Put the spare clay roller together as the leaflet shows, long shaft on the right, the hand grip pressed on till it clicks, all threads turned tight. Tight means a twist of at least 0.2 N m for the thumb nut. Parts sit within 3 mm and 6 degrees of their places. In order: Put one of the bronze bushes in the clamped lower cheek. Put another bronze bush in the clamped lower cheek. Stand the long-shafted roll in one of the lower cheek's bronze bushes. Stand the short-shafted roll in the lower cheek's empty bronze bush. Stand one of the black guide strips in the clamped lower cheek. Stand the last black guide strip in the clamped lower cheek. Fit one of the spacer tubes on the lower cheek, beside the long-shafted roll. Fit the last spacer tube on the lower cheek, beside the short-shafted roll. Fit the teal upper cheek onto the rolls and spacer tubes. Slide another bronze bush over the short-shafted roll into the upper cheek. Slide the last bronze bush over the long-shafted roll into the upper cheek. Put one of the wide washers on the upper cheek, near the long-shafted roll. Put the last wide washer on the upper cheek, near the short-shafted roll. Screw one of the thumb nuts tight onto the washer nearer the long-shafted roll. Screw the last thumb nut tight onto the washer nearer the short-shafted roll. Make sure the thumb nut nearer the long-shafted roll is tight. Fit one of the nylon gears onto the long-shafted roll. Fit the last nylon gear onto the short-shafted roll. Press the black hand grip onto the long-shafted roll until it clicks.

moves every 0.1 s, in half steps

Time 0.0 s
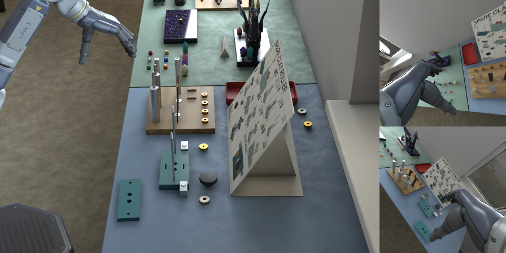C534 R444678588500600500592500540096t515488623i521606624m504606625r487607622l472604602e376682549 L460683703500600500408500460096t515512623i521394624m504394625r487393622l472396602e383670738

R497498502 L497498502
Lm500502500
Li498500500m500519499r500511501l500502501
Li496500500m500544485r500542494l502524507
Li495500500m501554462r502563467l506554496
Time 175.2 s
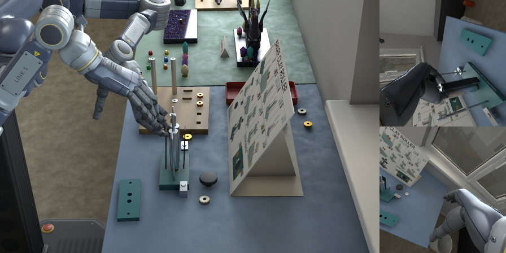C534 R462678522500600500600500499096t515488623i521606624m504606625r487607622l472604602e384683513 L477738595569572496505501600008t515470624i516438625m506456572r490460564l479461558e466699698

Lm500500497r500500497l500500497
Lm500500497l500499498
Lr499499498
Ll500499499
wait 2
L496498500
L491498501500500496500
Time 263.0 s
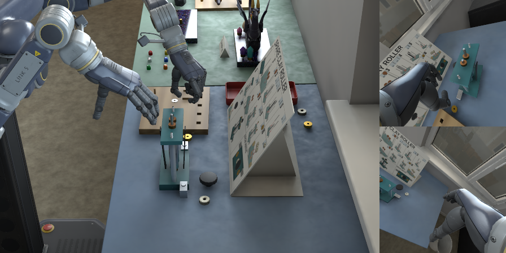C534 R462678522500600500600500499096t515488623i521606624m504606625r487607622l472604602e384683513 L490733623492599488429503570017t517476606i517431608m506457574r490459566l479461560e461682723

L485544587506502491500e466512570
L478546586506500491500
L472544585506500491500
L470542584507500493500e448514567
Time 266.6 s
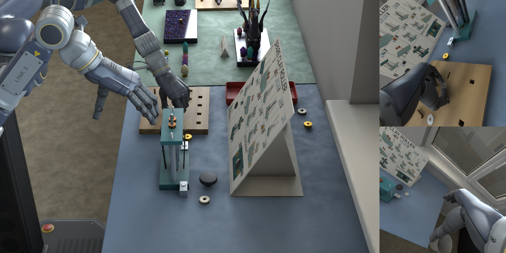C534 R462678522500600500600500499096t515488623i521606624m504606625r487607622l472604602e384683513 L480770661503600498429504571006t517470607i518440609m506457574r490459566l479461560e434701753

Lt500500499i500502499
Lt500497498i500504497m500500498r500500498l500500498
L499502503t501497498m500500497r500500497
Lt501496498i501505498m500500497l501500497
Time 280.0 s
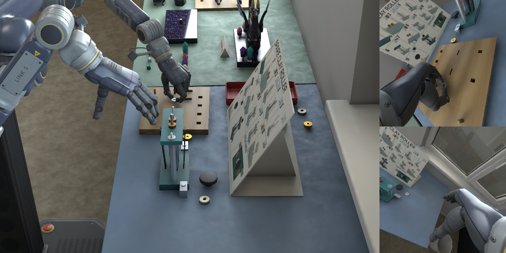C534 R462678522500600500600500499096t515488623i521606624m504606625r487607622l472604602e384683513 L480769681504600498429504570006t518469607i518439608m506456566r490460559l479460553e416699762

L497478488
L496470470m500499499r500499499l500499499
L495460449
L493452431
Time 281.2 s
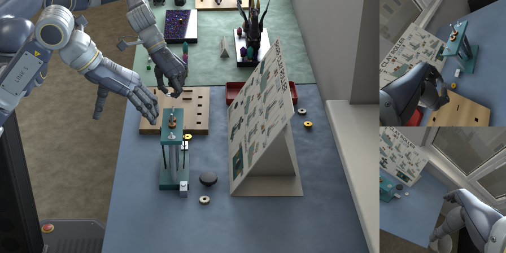C534 R462678522500600500600500499096t515488623i521606624m504606625r487607622l472604602e384683513 L479737636504600498429504570006t518469607i518439608m506456565r490458557l478459552e452694737

L505450417e556468416
L507456416e549466411
L509462415e540472417
L511472425e529482426
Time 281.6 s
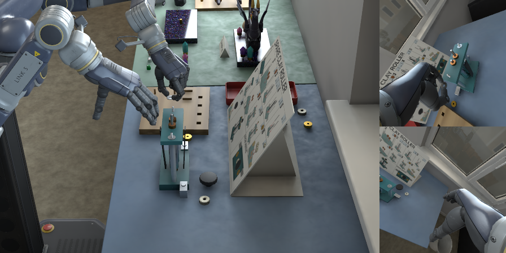C534 R462678522500600500600500499096t515488623i521606624m504606625r487607622l472604602e384683513 L481728617503600498429504571006t518469607i518440608m506456565r490458557l478459552e463687718

L509486443e519490439
L507500465
L503512489
L500512500
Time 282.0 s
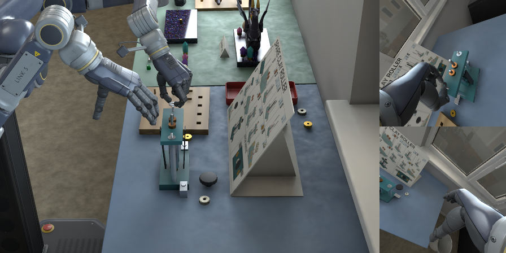C534 R462678522500600500600500499096t515488623i521606624m504606625r487607622l472604602e384683513 L483729611503600498429504570006t518469607i518440608m506456565r490458557l478459552e466686709

hold
hold
L497500502
hold
Lt499498498
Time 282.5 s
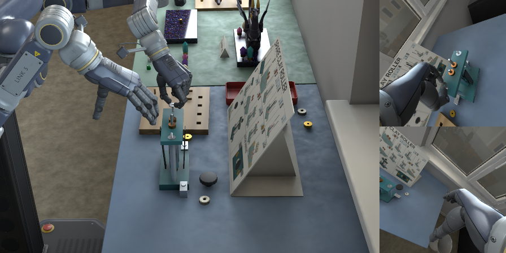C534 R462678522500600500600500499096t515488623i521606624m504606625r487607622l472604602e384683513 L483730610504600498429504570006t518469607i518440608m506456565r490458557l478459552e466687709

hold
hold
L499500503
L500504504
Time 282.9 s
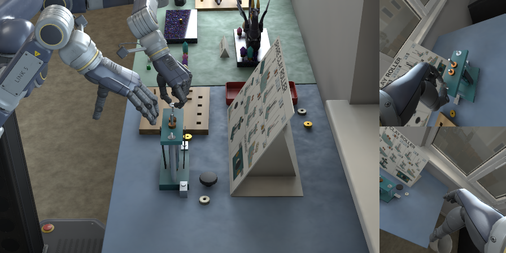C534 R462678522500600500600500499096t515488623i521606624m504606625r487607622l472604602e384683513 L483730611504600498429504570006t517469607i518439609m506456565r490458557l478459552e466687710

L500506504
L499506503
L497506502
L497506502
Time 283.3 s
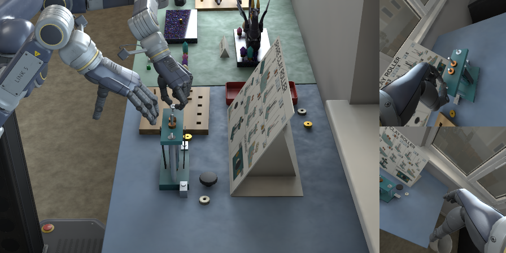C534 R462678522500600500600500499096t515488623i521606624m504606625r487607622l472604602e384683513 L483731611504600498429504570006t517469607i518439609m506456565r490458557l478459552e466688710

L499506503
L499506503
L498508501
L498508501
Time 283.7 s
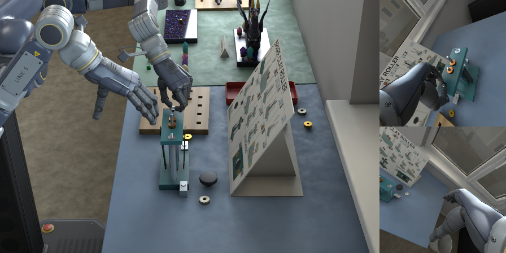C534 R462678522500600500600500499096t515488623i521606624m504606625r487607622l472604602e384683513 L483733611504600498429504570006t517469607i518439609m506456565r490458557l478459552e466689710

L498508501
L499506503
hold
L499500503
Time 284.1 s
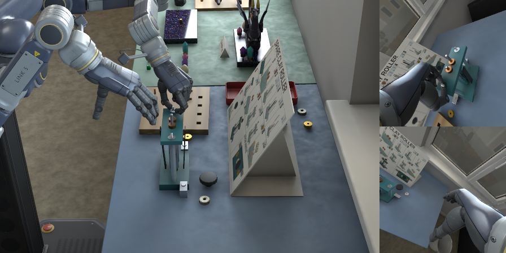C534 R462678522500600500600500499096t515488623i521606624m504606625r487607622l472604602e384683513 L483734611504600498429504570006t517469607i518439609m506456565r490458557l478459552e465690710

hold
hold
Li501503498
L498500501t500499499i500501499
Lt500501500i500499500
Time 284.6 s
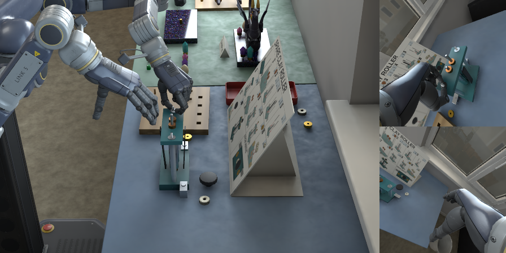C534 R462678522500600500600500499096t515488623i521606624m504606625r487607622l472604602e384683513 L483735611504600498429504570006t517469607i518439608m506456565r490458557l478459552e465690710

L497500502t500503500i499498500
Lt500504500i500496500
Lt500506501i499493500m500501503r500500502l500501502
Lt500503500m500501505r500501504l500501504
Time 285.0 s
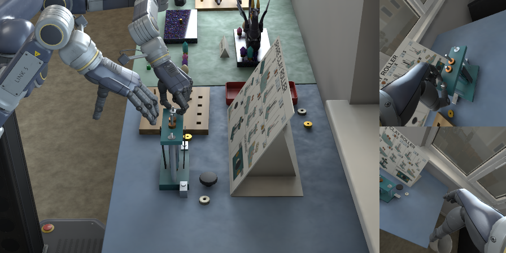C534 R462678522500600500600500499096t515488623i521606624m504606625r487607622l472604602e384683513 L483735611504600498429504570014t517474607i518434608m506456567r490458559l478459553e465690710

Lm500500506l500501503
Li500499499m500500506
Lr500500502l500500502
hold
Lm500500501r500500502
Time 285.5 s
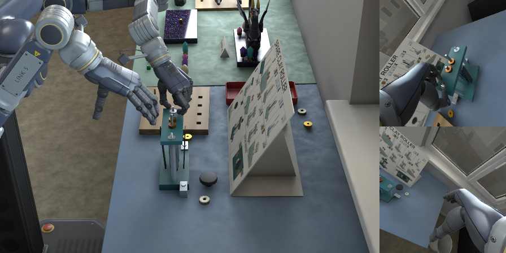C534 R462678522500600500600500499096t515488623i521606624m504606625r487607622l472604602e384683513 L483735611504600498429504570015t517474607i517432607m506457574r490459563l478460557e465690710

Lr500500502l501500502
Lr500500502
L498492501r500500502
L499482503l500500501
L499470503r500501501l500501501e501480502
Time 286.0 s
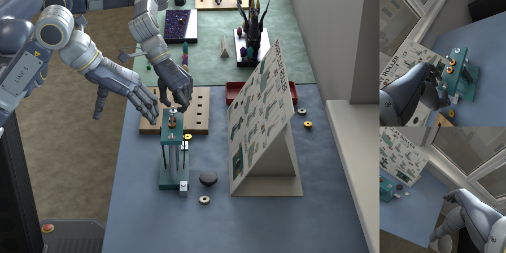C534 R462678522500600500600500499096t515488623i521606624m504606625r487607622l472604602e384683513 L483732611504600498429504570015t517474607i517432607m506457574r490459565l478460559e466689710

L499464503e502474499
L497472502
L497482502
L498488501
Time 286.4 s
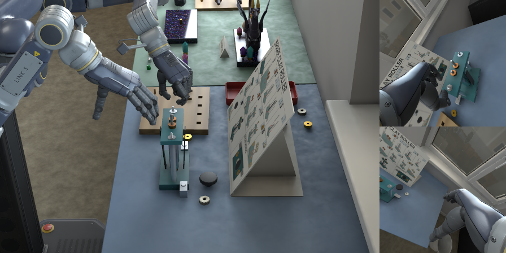C534 R462678522500600500600500499096t515488623i521606624m504606625r487607622l472604602e384683513 L483727611504600498429504570015t517474607i517432607m506457574r490460566l478461560e466685710

hold
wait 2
Lt500500501i499499502m500500501
Lt500506509i499492511m499499512
Lt500519516i501478517m499488532
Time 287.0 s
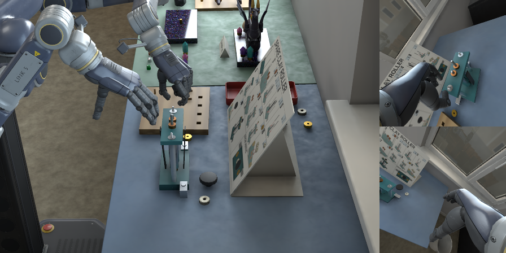C534 R462678522500600500600500499096t515488623i521606624m504606625r487607622l472604602e384683513 L483727611504600498429504570022t518478613i516425616m506457582r490460566l478461560e466685710

Lt499530515i503469513m499458546
Lt501530507i506475505m500446536
Lt499518500i503487499m501454516
Lt498508498i504496499m501474502
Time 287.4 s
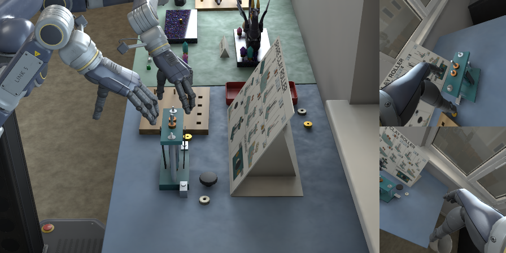C534 R462678522500600500600500499096t515488623i521606624m504606625r487607622l472604602e384683513 L483727611504600498429504570096t517510624i521395624m506401626r490460566l478461560e466685710

hold
Li502499500
hold
hold
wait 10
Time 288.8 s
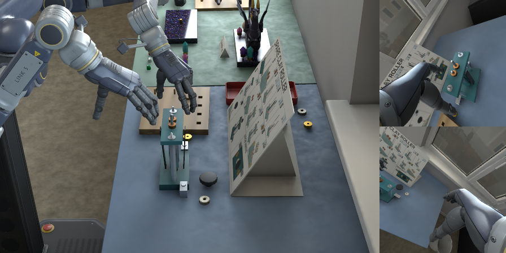C534 R462678522500600500600500499096t515488623i521606624m504606625r487607622l472604602e384683513 L483727611504600498429504570096t515512623i524394624m506394625r490460566l478461560e466685710

Le500478500
Le498448501
Le496432500
L497500502e493432500
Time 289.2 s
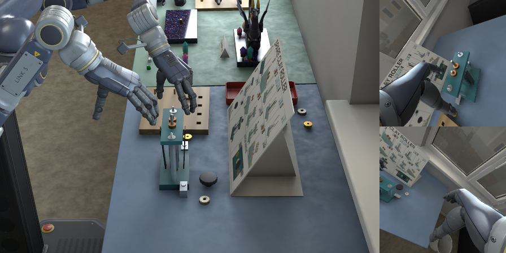C534 R462678522500600500600500499096t515488623i521606624m504606625r487607622l472604602e384683513 L483727611504600498429504570096t515512623i524394624m506394625r490460566l478461560e465676710

Le490430495
Le488432491
Le490454492
hold
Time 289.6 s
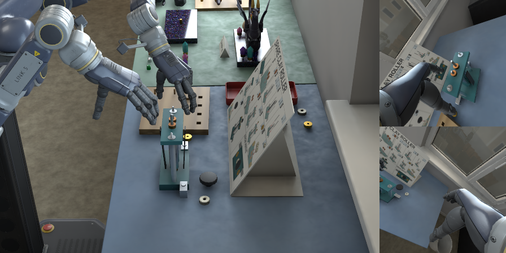C534 R462678522500600500600500499096t515488623i521606624m504606625r487607622l472604602e384683513 L483727611504600498429504570096t515512623i524394624m506394625r490460566l478461560e463662709

hold
L499498503
hold
hold
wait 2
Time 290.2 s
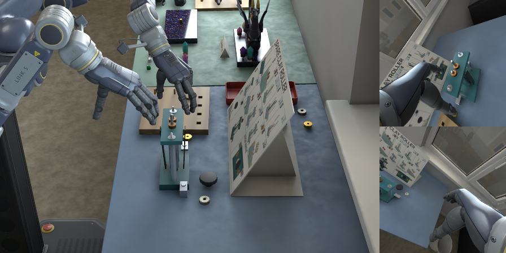C534 R462678522500600500600500499096t515488623i521606624m504606625r487607622l472604602e384683513 L483727611504600498429504571096t515512623i524394624m506394625r490460566l478461560e463662709

hold
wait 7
L503496512t500489502i500505501m500506500
L512496523t500482502i500512501m500513500
L525502541500494500500t500484501i500513500m500513500
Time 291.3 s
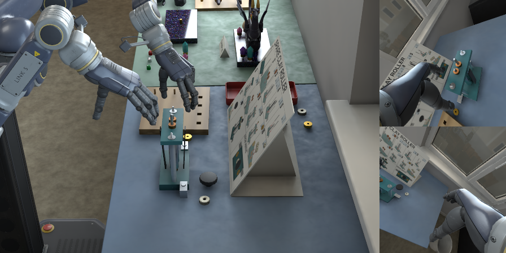C534 R462678522500600500600500499096t515488623i521606624m504606625r487607622l472604602e384683513 L485726614504600498429504570080t515499625i524404626m506404625r490460566l478461560e462662711

L533514555501490502500t500488500i500511500m500512500e490504537
L528534560501484502500t500487500i500512500m500512500e490508534
L518552560501480502500t500484500i500513500m500512500e494520529
L506570552500478504500i500512500m500512500e499530522
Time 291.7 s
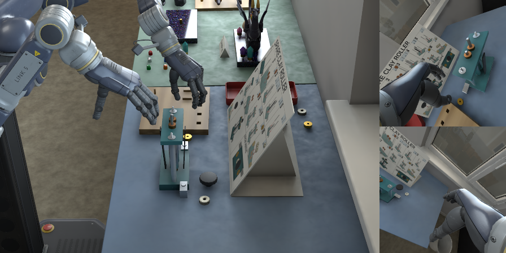C534 R462678522500600500600500499096t515488623i521606624m504606625r487607622l472604602e384683513 L491736627502600499420502560048t515482625i524420625m506419625r490460566l478461560e460665719

L500582542500478504500t500497500i500512500m500512500e505540511
L498588532501482502500t500498500i500505500m500505500e509550506
L497588525501488502500t500498500i500504500m500505500e508554502
L498578515501494502500m500501500e507552493
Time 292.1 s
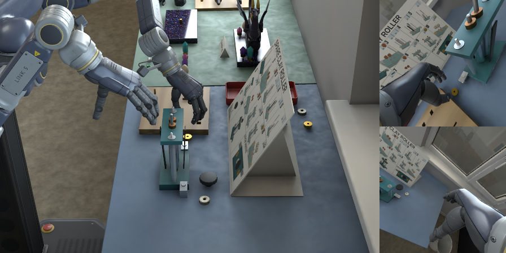C534 R462678522500600500600500499096t515488623i521606624m504606625r487607622l472604602e384683513 L491755633500600499414500551035t515478625i524428625m506428625r490460566l478461560e462675721

L498566508i500502500m500502500e506548494
L498546504t500496500i500502500m500502500e504534495
L497528502t500499500i500501500m500501500e503520493
L497514502
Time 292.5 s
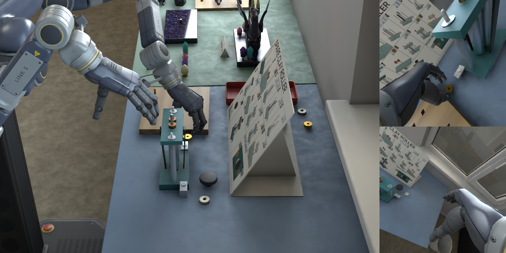C534 R462678522500600500600500499096t515488623i521606624m504606625r487607622l472604602e384683513 L491764633500600500414500550031t515476625i524430625m506430625r490460566l478461560e462682720

Lt500502500
L498498501
hold
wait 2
L498506501
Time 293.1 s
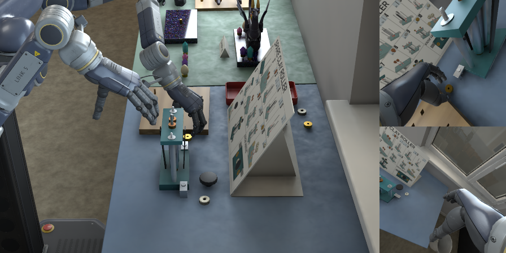C534 R462678522500600500600500499096t515488623i521606624m504606625r487607622l472604602e384683513 L491764633500600500414500550033t515477625i524430625m506429625r490460566l478461560e463683720

L498514504
L498518504
L498520504t500495500i500504500m500504500
L497518502t500494500i500505500m500505500
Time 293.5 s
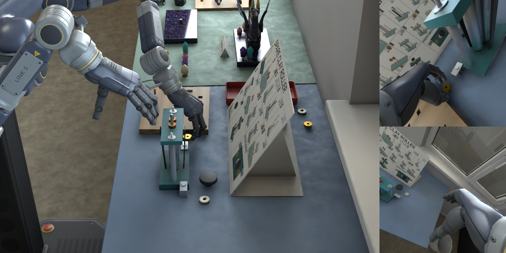C534 R462678522500600500600500499096t515488623i521606624m504606625r487607622l472604602e384683513 L491769634500600500414500550028t515475625i524432625m506431625r490460566l478461560e462686720

L498514501t500494500i500505500
L498506501t500495500i500505500m500505500
Lt500498500i500505500m500505500
Lt500500499i500500499m500505500
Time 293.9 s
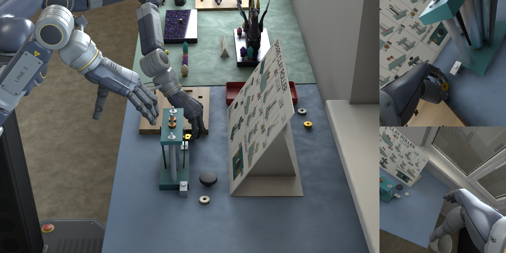C534 R462678522500600500600500499096t515488623i521606624m504606625r487607622l472604602e384683513 L491770633500600500414500550021t515472625i524436626m506437626r490460566l478461560e462688720

Lt500495498i500503499m500501499
Lt501487496i499505498m500502498r500499498l501499498
Lt501485497i499506499m500503498r500500497
Lt501487497m500505498r500500497l501499497
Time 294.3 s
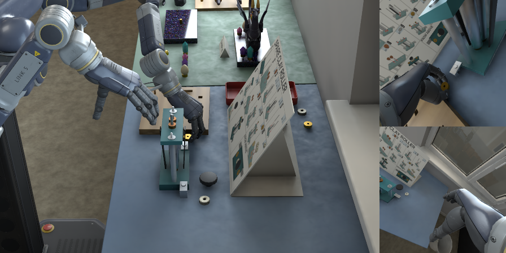C534 R462678522500600500600500499096t515488623i521606624m504606625r487607622l472604602e384683513 L491770633500600500414500550018t515470624i524436625m506436625r490460564l479460558e462688720

L498490501i499507498r500500497
L498478501i499508498m500506498r500500497l501500498e502480499
L499462503r500500497l500500498e503468501
L497446502t501488497r500500497l500500498e498462501
